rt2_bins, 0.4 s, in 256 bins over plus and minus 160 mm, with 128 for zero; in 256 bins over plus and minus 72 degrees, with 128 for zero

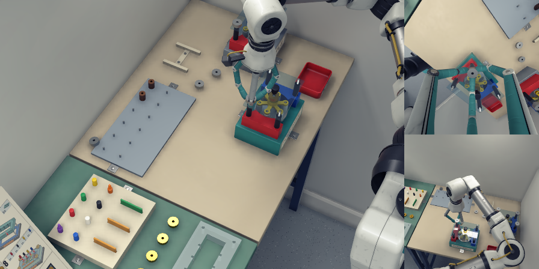R 469 -236 145, 1 -1 -100, 35 -94 2, 20, tips 0 -15 198, 17 8 198, -11 9 198. Base. Camera 48 793 1439, 29 -53 -80, -85 -52 4

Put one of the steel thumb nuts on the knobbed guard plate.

0 129 128 128 130 129 42 248 128 128 128 127 129 128 128 128 128 128 128 128
